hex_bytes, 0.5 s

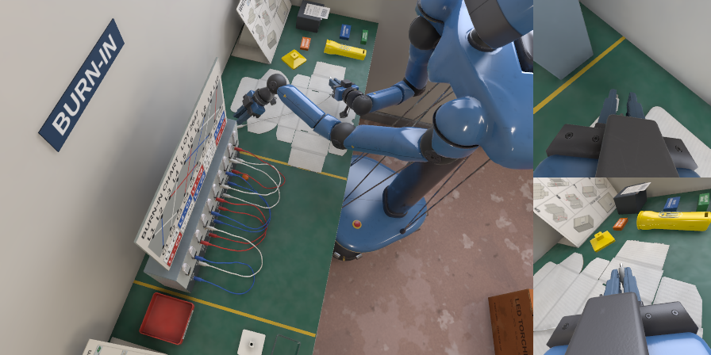R 312 1213 1026, -35 42 84, 94 13 32, 11. L -90 1228 847, -67 71 -21, -30 0 95, 22. Base. Camera 2066, 2 90 43, 100 -2 0

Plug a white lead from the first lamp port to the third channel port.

7FB80180380081A7F8FFF68079F8E5800800800C56800800800
